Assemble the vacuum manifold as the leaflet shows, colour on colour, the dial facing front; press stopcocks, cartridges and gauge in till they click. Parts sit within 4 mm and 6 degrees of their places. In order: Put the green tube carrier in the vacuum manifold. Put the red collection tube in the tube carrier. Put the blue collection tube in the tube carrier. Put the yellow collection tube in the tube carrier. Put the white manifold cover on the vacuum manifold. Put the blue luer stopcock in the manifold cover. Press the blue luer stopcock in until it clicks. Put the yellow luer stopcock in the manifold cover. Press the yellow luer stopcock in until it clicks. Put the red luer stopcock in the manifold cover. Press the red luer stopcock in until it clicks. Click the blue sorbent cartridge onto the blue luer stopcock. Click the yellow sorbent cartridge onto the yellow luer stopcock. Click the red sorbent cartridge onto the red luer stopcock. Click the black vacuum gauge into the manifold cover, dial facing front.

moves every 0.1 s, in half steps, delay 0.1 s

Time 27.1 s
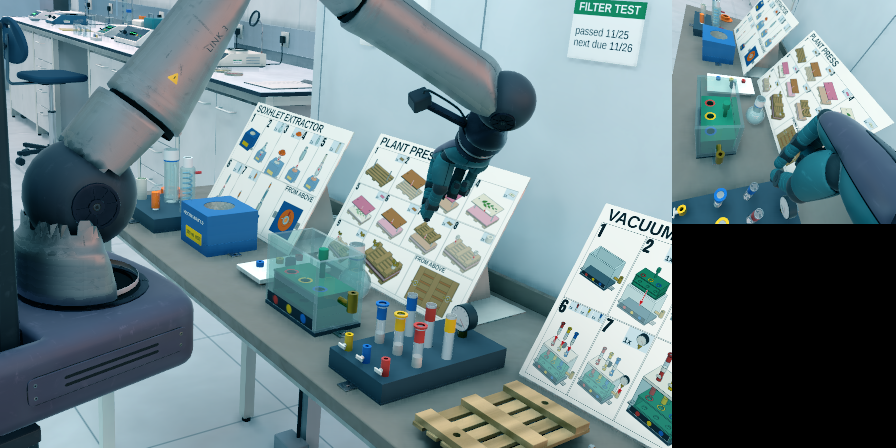C517 R539576531475596508501492600000t515539625i517553626m507544574r490540566l479539560e481487479

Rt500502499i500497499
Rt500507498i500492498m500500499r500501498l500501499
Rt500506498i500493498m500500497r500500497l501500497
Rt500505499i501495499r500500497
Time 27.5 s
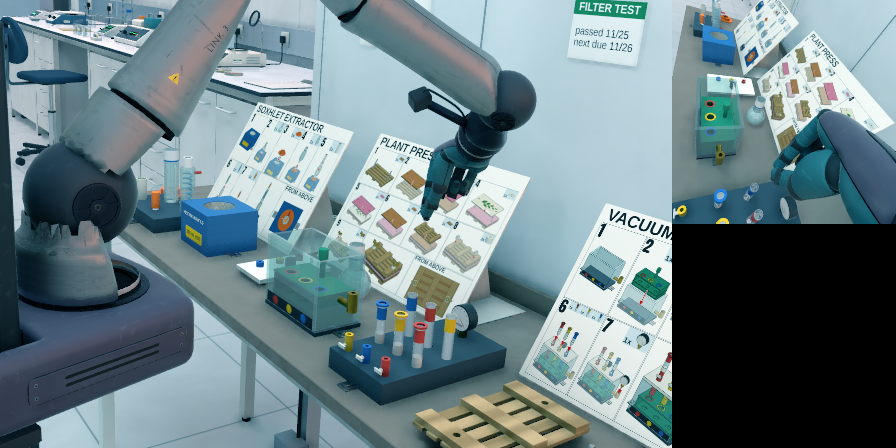C517 R539576531475596508501492600000t515540624i517551626m507544573r490540565l479539558e481487479

Rm500500497r500500497l500500497
R500500498m500500497l500500499
R502514496t501502499i500500499m500500499r500500499
R505530491t500493500i498512502m500500502r500500502l500500502
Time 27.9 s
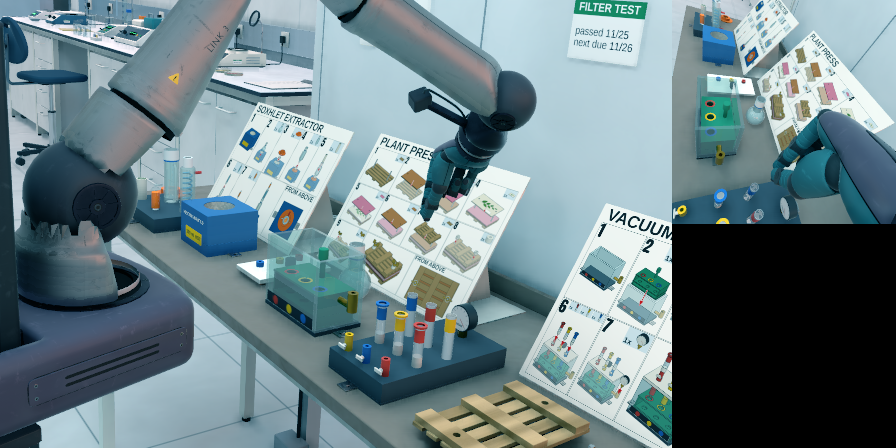C517 R539576531474596508501492600000t515539625i517550625m507544569r490540562l479539556e481487479

R510556485t500487500i498517501m500500505
R516574482i498518501r500500502
R518588480i499513499r500500502l500500502
R518590480i499504499
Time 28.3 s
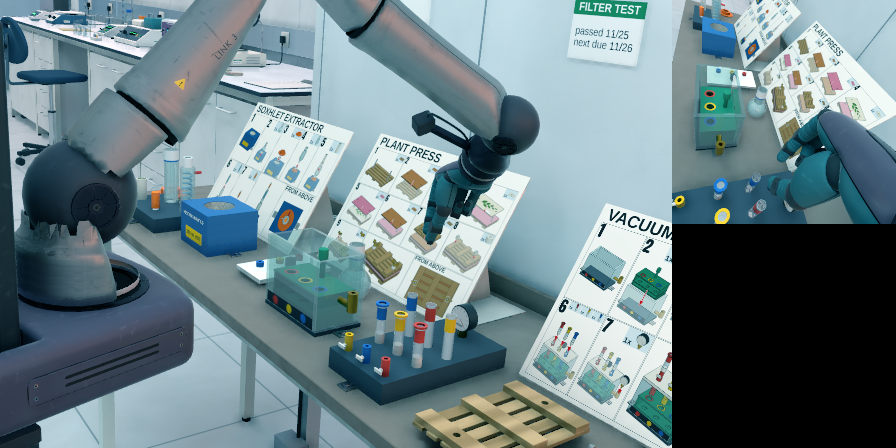C517 R542587529474596508501492600014t515527625i515567626m507544574r490540565l478539558e487492481

R514584482i500500499
R511578487
R507568491
R503560494
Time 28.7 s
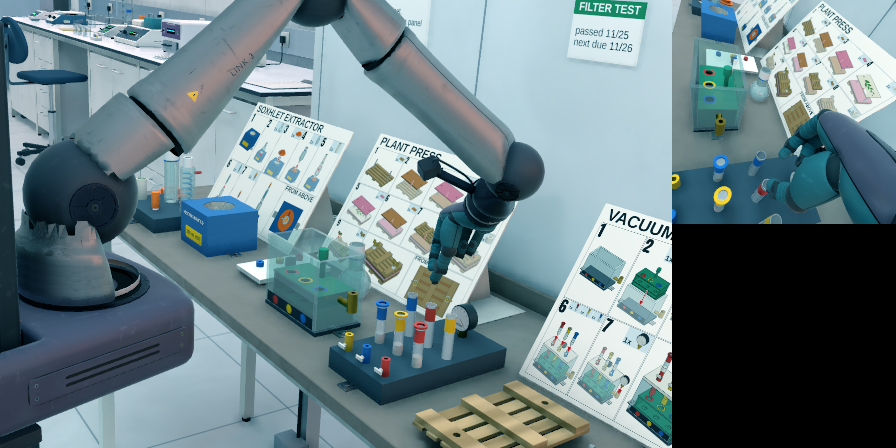C517 R544599527474596508501492600014t515526625i515567625m507544574r490540566l478539559e492497482

R502552496
R500548496
R498542498
R498536498e518520496
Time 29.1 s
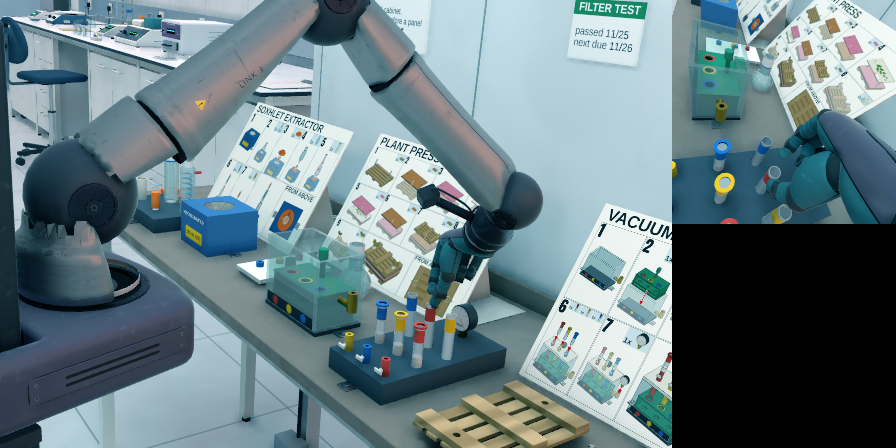C517 R545609526474596508501492600014t515526625i515567625m507544574r490540566l478539559e497503483

R498524498e513514494
R500512498e509508495
Re504504500
hold
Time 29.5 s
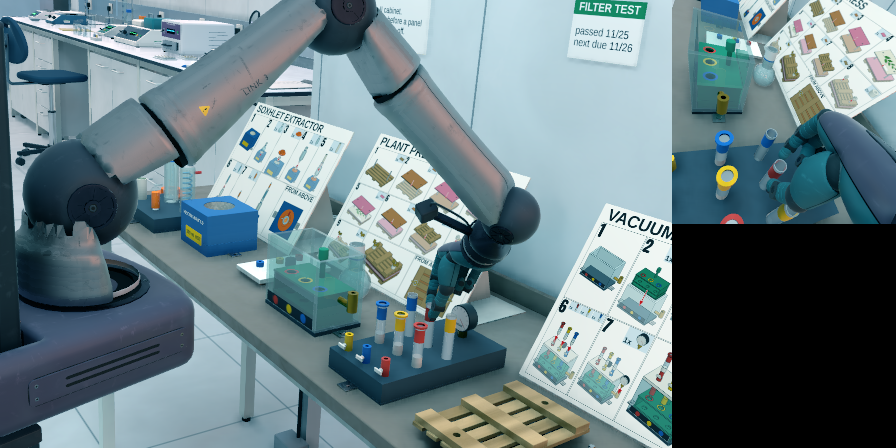C517 R545612526474596508501492600014t515526625i515567625m507544574r490540566l478539559e499505482

hold
Rt500507499i500495500
R498498500
Rt500506500i500495500
Rt500504500i500495500
Rt500503500i501495500
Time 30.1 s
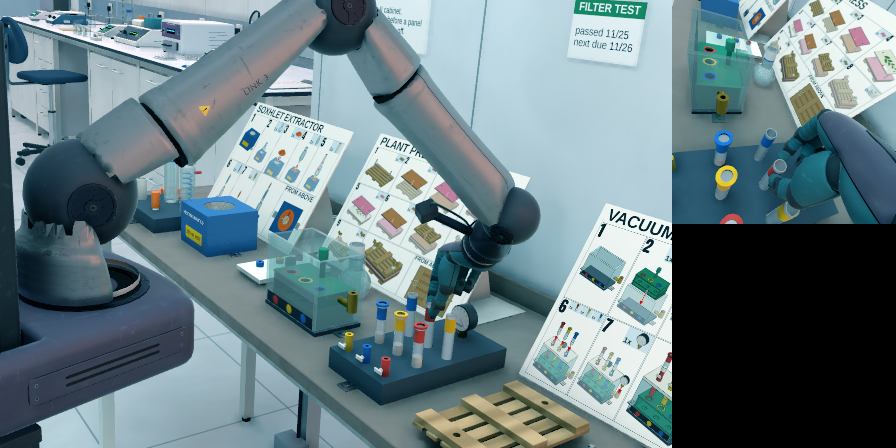C517 R545612526474596508501492600006t515532624i515562625m507544574r490540566l478539559e499505482

Rt500501500i500499500
Rt501505498i501495498m500500499
Rt501510497i501492497m500500497r500500497l501500498
Rt501512496i502489496
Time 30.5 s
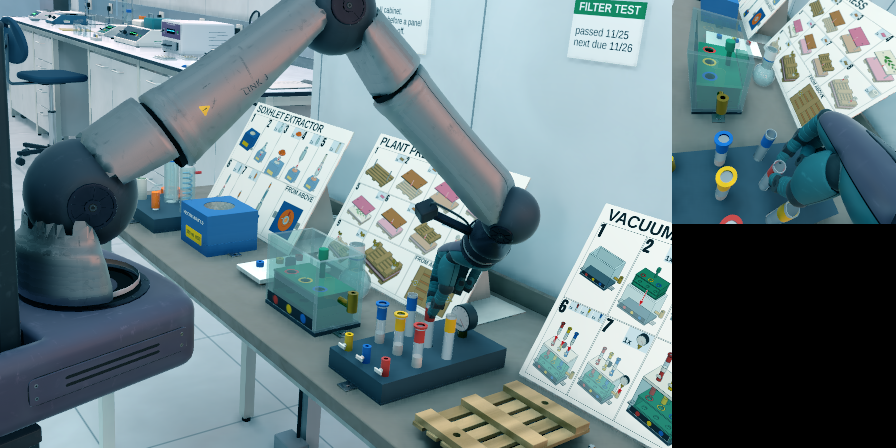C517 R545612526474596508501492600004t515533624i516560625m507544574r490540566l478539559e499505482

Rm500500497r500500497l501501497
Rm500500497r500500497l501501497
Rm500500497r500500497
R498490500m500500497r500500497l500500498
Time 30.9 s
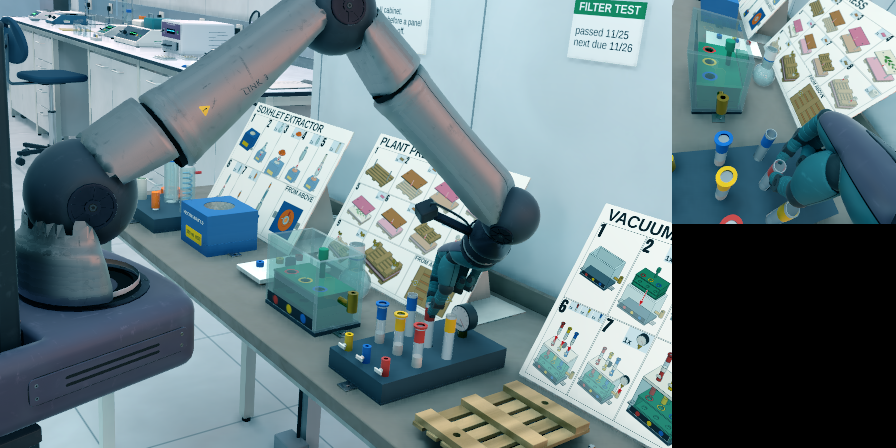C517 R545612526474596508501492600003t515534624i516560625m507544569r490540561l479540555e499505483

R498472500m500500497r500500497l500500498
R498444500
R500412498m500500497r500501498l500501498
R500384498
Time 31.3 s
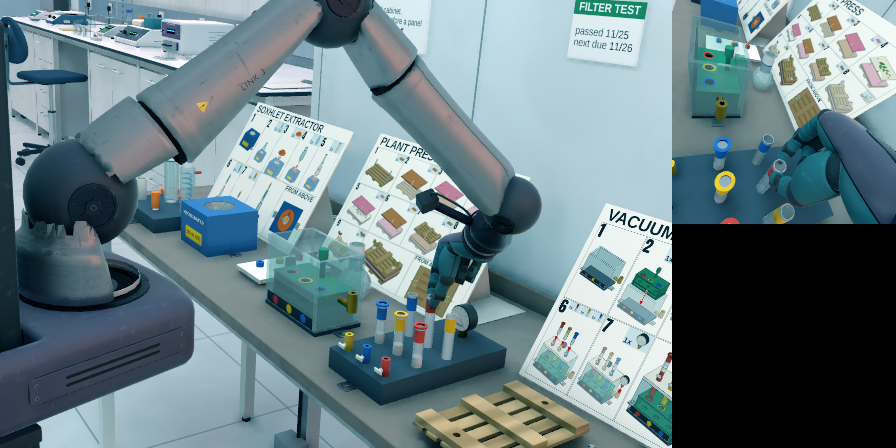C517 R545605526475596508501492600003t515534624i516560625m507544566r491540558l479540553e496501482

R498366498m500500497r499501498l500501498
R489360507
R470368523
R449392546500500502500m500501499r500502499l500501499
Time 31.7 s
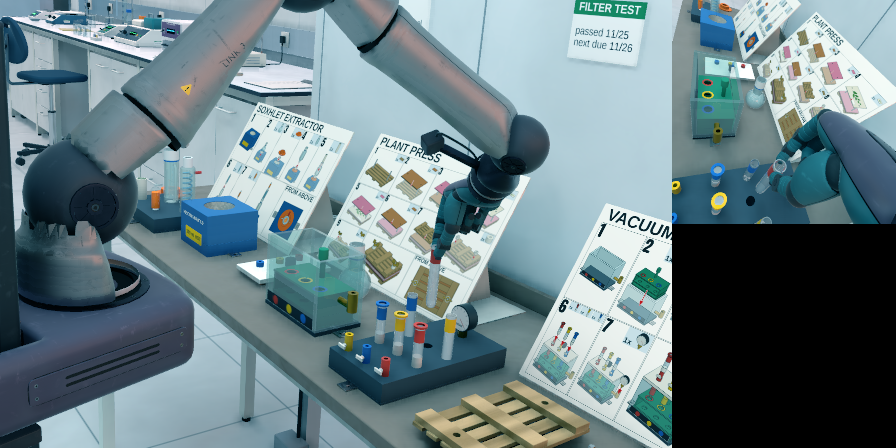C517 R544586527475596508501492600003t515534624i516560625m507544563r490541557l478541551e489493480

R421430569e432452502
R403462588
R394484597
R393492599
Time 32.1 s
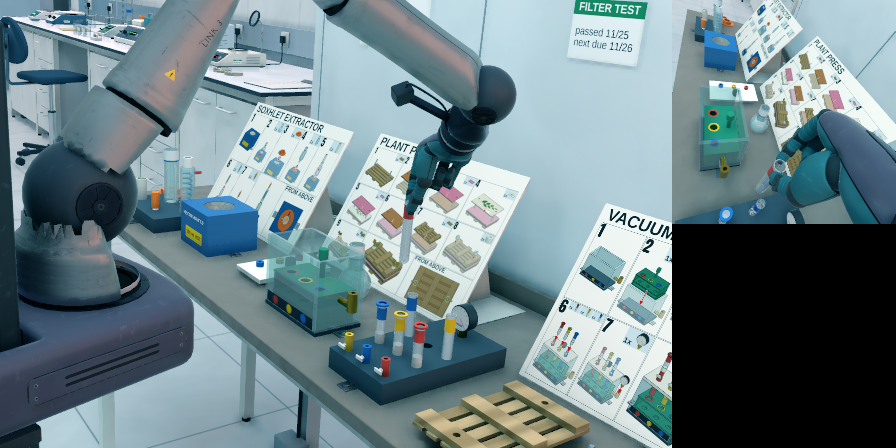C517 R532575538474596508501492600003t515534624i516560625m507545563r490543556l478542551e478485480

R391494599
R390494597
R390494597
R391496599
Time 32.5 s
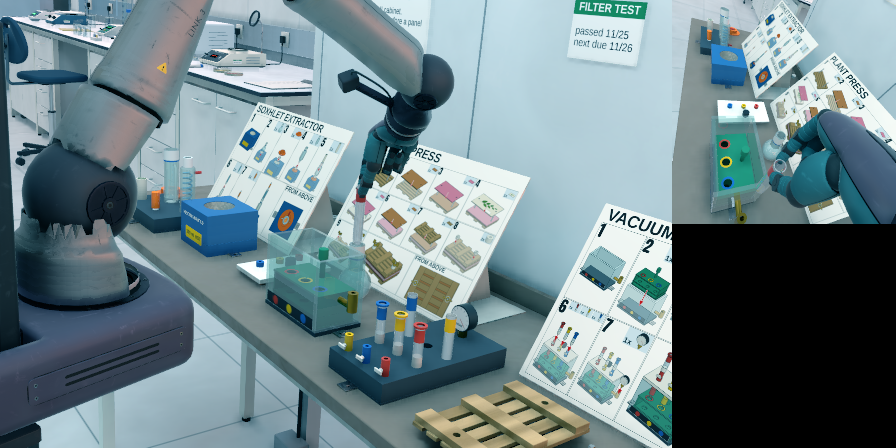C517 R511574556474596508501492600003t515534624i516560625m507545563r490543556l478542551e465481484

R391494599
R396506594e466498520
R409528581
R432558560
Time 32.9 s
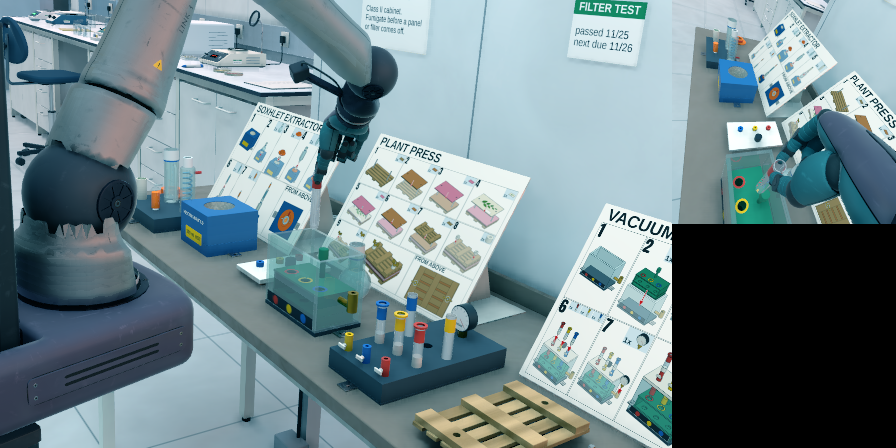C517 R494575572474596508501492600003t515534624i516560625m507545563r490543556l478542551e459480487

R460584535
R481592514
R494580503
R500556498
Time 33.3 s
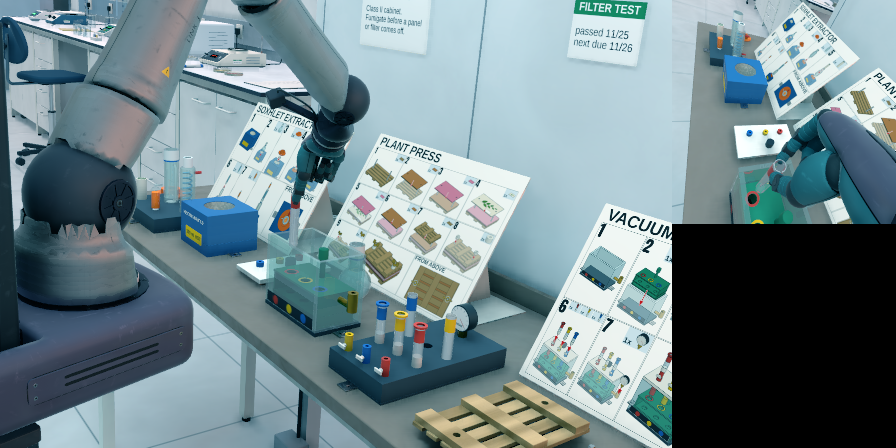C517 R489587577474596508501492600003t515534624i516560625m507545563r490543556l478542551e461484492

R502528496t502511497
R500510496
hold
hold
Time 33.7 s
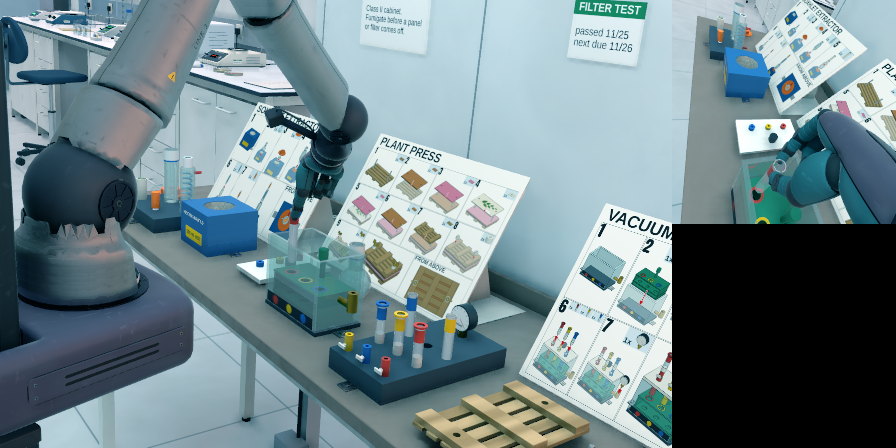C517 R489593577474596508501492600003t516534624i516560625m507545563r490543556l478542551e464486495

hold
hold
hold
R502498498
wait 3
R502508496498500498500
R501520494496500498500
R499530494
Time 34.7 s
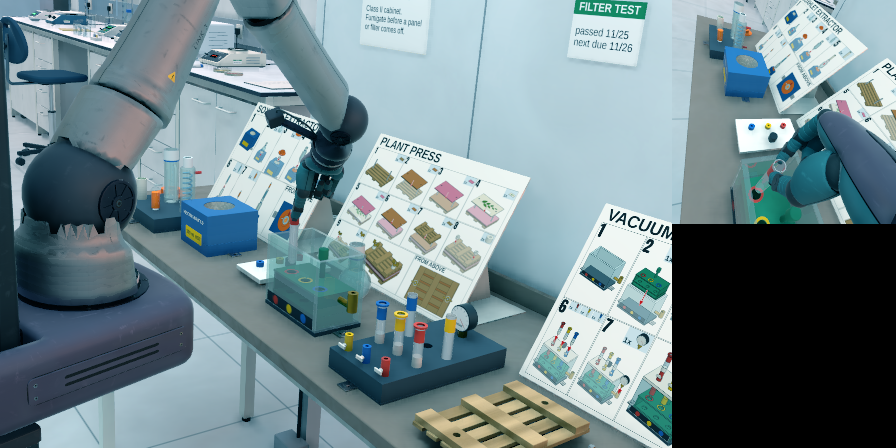C517 R489594577475596507501493600003t516534624i516560625m507545563r490543556l478542551e464487496

R500536496498500498500
R500546496
R502556496
R502560496
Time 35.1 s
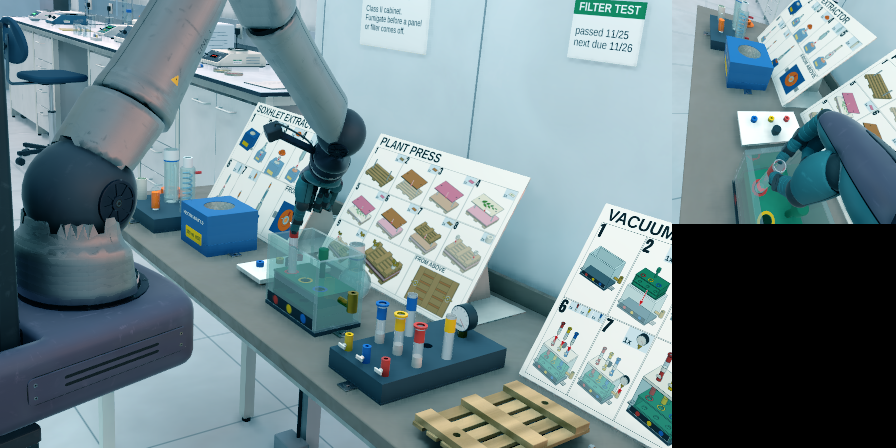C517 R489600576475597506501494600003t516534624i516560625m507545563r490543556l478542551e465489498

R502554496
R500542496
R500530496500502500500e521518508
R502518496
